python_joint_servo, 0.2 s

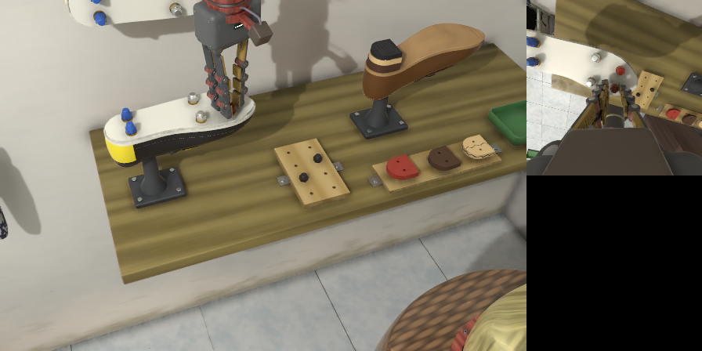R joints -9 16 30 85 1 48 -4, 620 98 196, 1 1 -100, 22 -97 -1, 23. Torso joints 245. Camera -60 391 787, 61 -32 -72, -45 -89 1
arm.servo_j([-0.160, 0.279, 0.524, 1.486, 0.010, 0.841, -0.073])
arm.gripper.move(0.023)
torso.move(0.245)

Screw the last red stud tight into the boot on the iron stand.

arm.servo_j([-0.158, 0.278, 0.525, 1.487, 0.012, 0.840, -0.600])
